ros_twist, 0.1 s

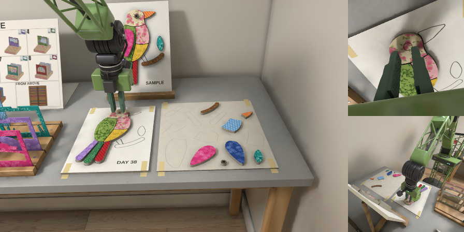R 996 228 19, 0 0 -100, 24 -97 0, 19. Camera 358 -220 503, 77 31 -56, 35 -94 -4

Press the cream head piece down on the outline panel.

twist: {linear: {x: 0.000, y: 0.000, z: 0.000}, angular: {x: 0.00, y: 0.00, z: 0.00}}
gripper: {position: 0.014}
